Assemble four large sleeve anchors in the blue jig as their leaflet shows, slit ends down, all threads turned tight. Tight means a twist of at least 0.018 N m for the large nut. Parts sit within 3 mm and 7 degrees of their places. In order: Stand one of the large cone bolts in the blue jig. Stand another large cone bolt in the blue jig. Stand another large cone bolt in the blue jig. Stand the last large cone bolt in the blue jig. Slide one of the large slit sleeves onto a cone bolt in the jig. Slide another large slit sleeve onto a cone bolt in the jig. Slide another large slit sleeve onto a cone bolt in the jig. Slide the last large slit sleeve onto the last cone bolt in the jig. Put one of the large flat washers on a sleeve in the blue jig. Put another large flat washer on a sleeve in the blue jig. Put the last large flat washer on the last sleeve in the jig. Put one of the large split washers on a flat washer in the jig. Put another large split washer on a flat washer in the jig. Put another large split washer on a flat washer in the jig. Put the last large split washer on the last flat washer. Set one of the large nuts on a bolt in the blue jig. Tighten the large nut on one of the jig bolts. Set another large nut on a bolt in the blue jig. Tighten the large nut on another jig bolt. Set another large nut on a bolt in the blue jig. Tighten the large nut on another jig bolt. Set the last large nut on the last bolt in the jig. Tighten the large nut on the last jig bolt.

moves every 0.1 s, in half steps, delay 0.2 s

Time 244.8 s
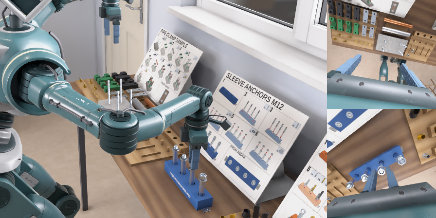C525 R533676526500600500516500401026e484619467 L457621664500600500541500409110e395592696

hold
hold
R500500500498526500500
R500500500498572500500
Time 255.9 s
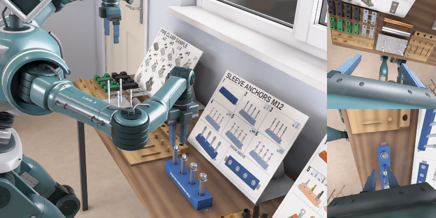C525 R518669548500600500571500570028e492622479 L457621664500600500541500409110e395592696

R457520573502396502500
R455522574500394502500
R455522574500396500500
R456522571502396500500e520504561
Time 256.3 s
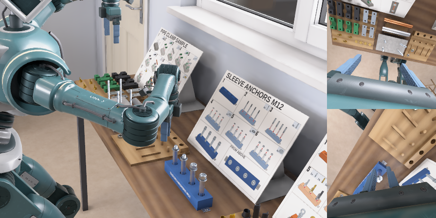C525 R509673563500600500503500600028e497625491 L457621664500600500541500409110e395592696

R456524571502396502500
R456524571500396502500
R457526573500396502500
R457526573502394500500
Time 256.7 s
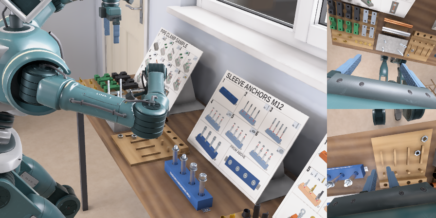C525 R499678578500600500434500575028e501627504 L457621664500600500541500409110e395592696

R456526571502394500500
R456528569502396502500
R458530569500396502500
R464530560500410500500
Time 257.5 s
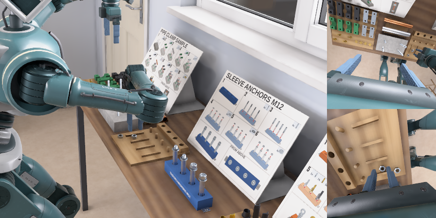C525 R483689604500600500412500452028e500631530 L457621664500600500541500409110e395592696

hold
hold
hold
hold
hold
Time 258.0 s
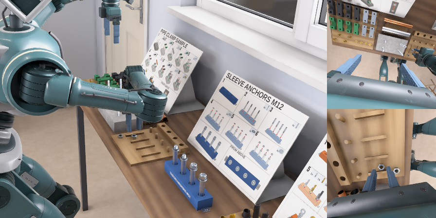C525 R482690604500600500414500449028e500631531 L457621664500600500541500409110e395592696

R500516498
R500530498
R500534498
R500528500
R502518500
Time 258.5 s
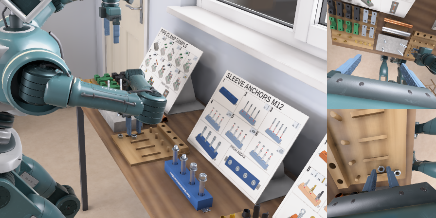C525 R482694604500600500414500449028e499633531 L457621664500600500541500409110e395592696

hold
R500500500
hold
R500500500500500500472
hold
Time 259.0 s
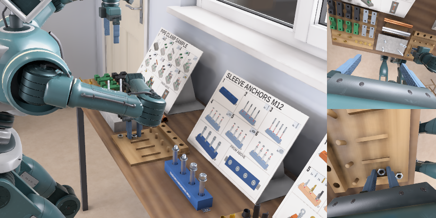C525 R482696604500600500414500449028e499634531 L457621664500600500541500409110e395592696

hold
hold
R500498500
R500486500500498500500
R504472497500494500500
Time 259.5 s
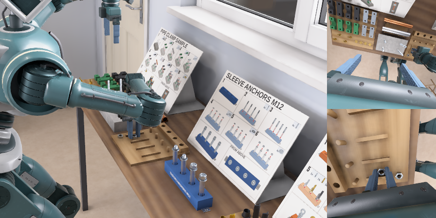C525 R482696604500600500414500449020e499634531 L457621664500600500541500409110e395592696

R516458477500476502500
R534450453500456502500
R548446430500440502500
R556448418500432502500
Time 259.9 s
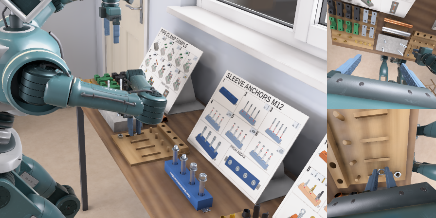C525 R485690601500600500421500439020e501629525 L457621664500600500541500409110e395592696

R559454412500430502500
R561458411500430500500
R563460411500430500500
R562462409500428500500
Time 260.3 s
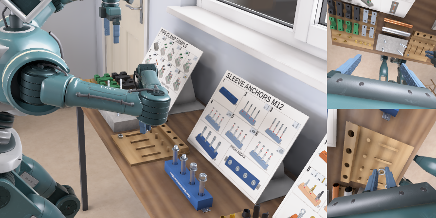C525 R497680584500600500458500409020e502622506 L457621664500600500541500409110e395592696

R562466407500428500500
R562468407500428500500
R564472407498428500500
R564478407498430500500e473480442
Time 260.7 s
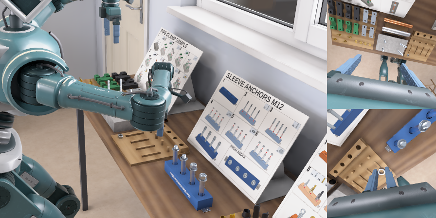C525 R510672565500600501508501400020e497617488 L457621664500600500541500409110e395592696

R562486409500432500500
R556498418500438500500
R538512442500454500500
R521520470500470500500
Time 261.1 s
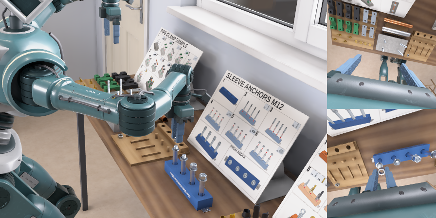C525 R524668546500600500554500416020e491614477 L457621664500600500541500409110e395592696

R508514488
hold
hold
R500500500500498500500
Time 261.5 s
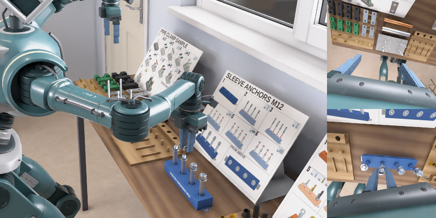C525 R528671540500600500569500427020e490615475 L457621664500600500541500409110e395592696

hold
hold
hold
R493506495
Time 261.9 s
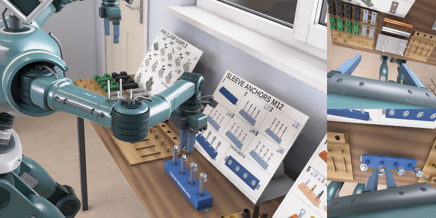C525 R528671540500600500569500428020e490615475 L457621664500600500541500409110e395592696

R488510490
R490512490
R497510494
R500508500
R500506500
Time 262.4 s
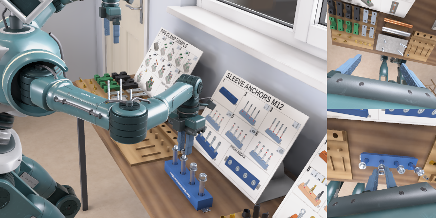C525 R526673539500600500569500428020e489616473 L457621664500600500541500409110e395592696

R500504500
hold
hold
R500500500498548500500
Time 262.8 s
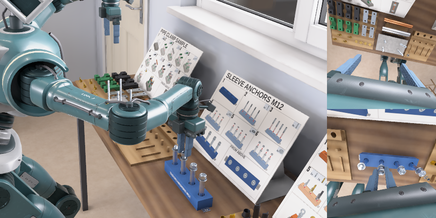C525 R526674539500600500569500428018e489616473 L457621664500600500541500409110e395592696

R500500500498598500500
R500500500500620498500
R500500500500620498500e500494500
R500500500500620500500
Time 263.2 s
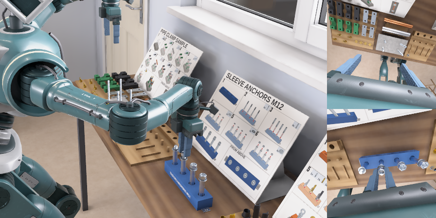C525 R526674539500600500532500405018e489617473 L457621664500600500541500409110e395592696

R500500500498622500500
R500502500498622500500
R500502500498620500500
R500502500500622500500
